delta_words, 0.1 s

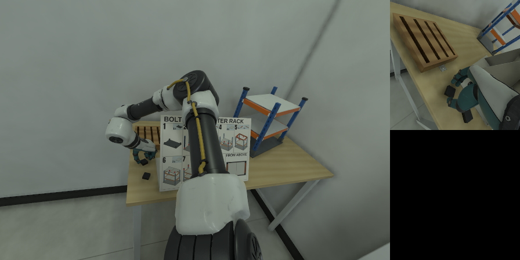R -131 528 532, 1 100 0, 71 0 70, 37, tips 15 21 124, 24 73 125, 7 73 125, -10 40 66, -21 39 60. Base. Head -76 29. Camera 555, 10 53 84, 98 -19 0

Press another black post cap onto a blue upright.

R down 10 near 1 tipaway 0t500500500i500500500m500500500r500500500l500500501 B500500500
